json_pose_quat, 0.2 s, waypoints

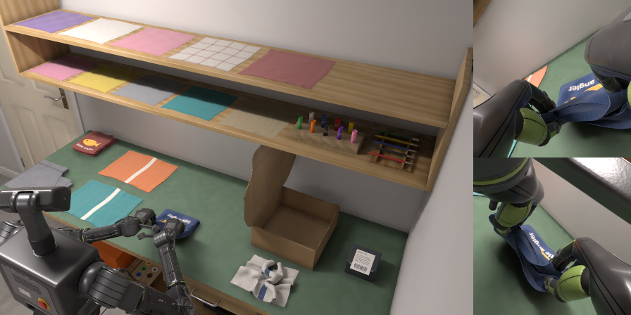R 546 -62 68, 35 13 -93, 86 35 37, 3, tips 16 42 122, 22 59 125, 4 61 125, -13 56 122, -28 57 109. L 547 54 72, 36 9 -93, -88 -29 -37, 6, tips 15 -39 123, 21 -60 125, 4 -59 125, -13 -55 122, -27 -56 109. Base. Camera -448 -894 1384, 72 38 -58, 46 -89 0
{"right": {"position": [0.546, -0.062, 0.068], "rotation": [0.111, 0.550, 0.813, 0.155], "gripper": 0.003, "thumb": [0.016, 0.042, 0.122], "index": [0.022, 0.059, 0.125], "middle": [0.004, 0.061, 0.125], "ring": [-0.013, 0.056, 0.122], "little": [-0.028, 0.057, 0.109]}, "left": {"position": [0.547, 0.054, 0.072], "rotation": [0.143, -0.794, 0.578, -0.120], "gripper": 0.006, "thumb": [0.015, -0.039, 0.123], "index": [0.021, -0.060, 0.125], "middle": [0.004, -0.059, 0.125], "ring": [-0.013, -0.055, 0.122], "little": [-0.027, -0.056, 0.109]}, "base": [0.000, 0.000, 0.000]}

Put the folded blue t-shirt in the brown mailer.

{"right": {"position": [0.548, -0.061, 0.073], "rotation": [0.113, 0.550, 0.813, 0.155], "gripper": 0.000, "thumb": [0.017, 0.056, 0.116], "index": [0.021, 0.048, 0.121], "middle": [0.004, 0.057, 0.123]}, "left": {"position": [0.548, 0.055, 0.077], "rotation": [0.143, -0.794, 0.577, -0.125], "gripper": 0.000, "thumb": [0.017, -0.055, 0.117], "index": [0.021, -0.050, 0.121], "middle": [0.004, -0.055, 0.123], "ring": [-0.013, -0.054, 0.122], "little": [-0.027, -0.057, 0.109]}}
